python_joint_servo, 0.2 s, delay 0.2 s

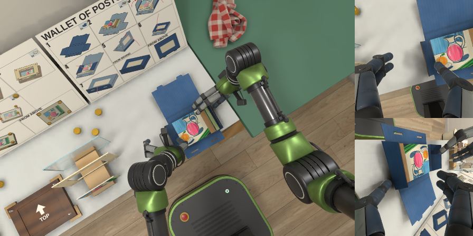R joints 5 14 78 4 -101 -96, 519 -155 61, -13 70 -70, 8 71 70, 95, tips 0 -56 145, 12 55 147, -12 56 147. L joints -19 -6 104 35 -78 77, 482 35 70, 44 -4 -90, -34 -93 -13, 86, tips 0 52 146, 12 -51 147, -12 -51 146. Torso joints 705. Base. Camera 386 35 944, 17 -9 -98, -50 -87 0
right.servo_j([0.088, 0.248, 1.359, 0.071, -1.759, -1.679])
right.gripper.move(0.095)
right.move_thumb(0.000, -0.056, 0.145)
right.move_index(0.012, 0.055, 0.147)
right.move_middle(-0.012, 0.056, 0.147)
left.servo_j([-0.329, -0.098, 1.809, 0.604, -1.365, 1.338])
left.gripper.move(0.086)
left.move_thumb(0.000, 0.052, 0.146)
left.move_index(0.012, -0.051, 0.147)
left.move_middle(-0.012, -0.051, 0.146)
torso.move(0.705)
base.move(0.000, 0.000, 0.000)

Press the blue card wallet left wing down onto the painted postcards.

right.servo_j([0.088, 0.248, 1.360, 0.071, -1.759, -1.679])
right.move_thumb(0.000, -0.057, 0.145)
left.servo_j([-0.488, -0.095, 1.787, 0.551, -1.264, 1.464])
left.move_index(0.012, -0.050, 0.147)
